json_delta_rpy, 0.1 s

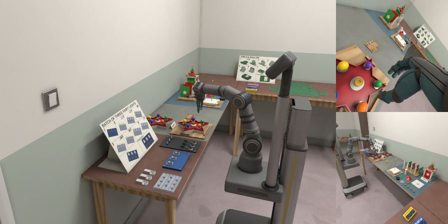R 439 -251 941, 1 0 -100, 2 -100 0, 44, tips 12 11 104, 20 67 106, 5 68 105. Base. Camera 17 1524 1640, 32 -87 -37, -94 -34 -1

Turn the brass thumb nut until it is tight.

{"arm": {"position": {"x": -1.1, "y": -0.4, "z": 1.3}, "grip": 0.55}}
